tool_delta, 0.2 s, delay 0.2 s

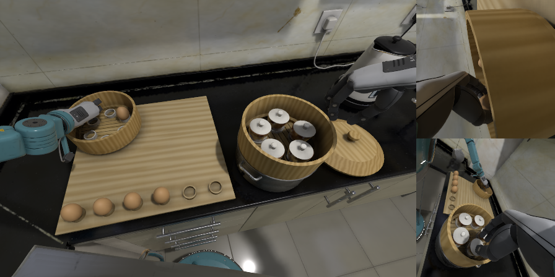R 282 284 260, 0 100 1, -88 0 47, 18, tips 15 30 124, 21 64 125, 4 63 125. L -414 457 437, -54 58 61, -71 7 -70, 35, tips 15 -23 124, 21 -73 125, 4 -74 125. Base. Head 6 54. Camera 533, 0 81 58, 100 0 0

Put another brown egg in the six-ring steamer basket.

R500500500500500500499t501500500i500500500m500499500 L512501508500500500486t501486497i500510498m500504499 B500500500
